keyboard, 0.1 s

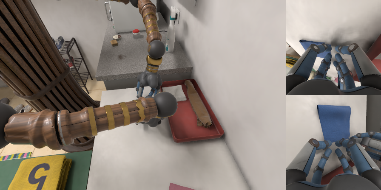R -20 566 385, -25 85 46, 74 -14 65, 24, tips 0 -22 179, 22 0 179, 0 22 179, -22 0 179. L -17 569 476, -23 91 -33, 60 40 69, 24, tips 0 22 179, 21 0 179, 0 -21 178, -22 0 178. Base. Camera 1419, -4 74 68, 100 5 0

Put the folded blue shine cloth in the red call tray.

R> d1 r1 L> d1 r1 z3 thumb 0 1 -1 middle 0 -1 0
